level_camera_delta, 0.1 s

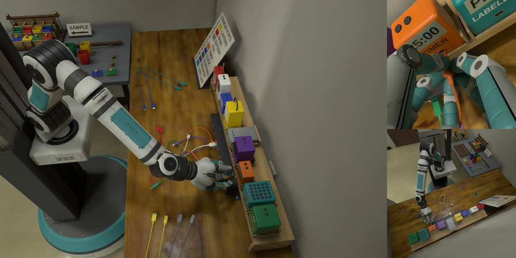R 125 796 421, 82 56 13, -55 83 -8, 9, tips 0 -18 144, 11 -4 147, 6 7 146, -7 8 145, -13 -5 147. Base. Camera 906, 1 78 63, 100 -1 0

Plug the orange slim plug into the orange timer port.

R503502502500501495491t500503499i487505493m492491493r507492494l514505492 B500500500
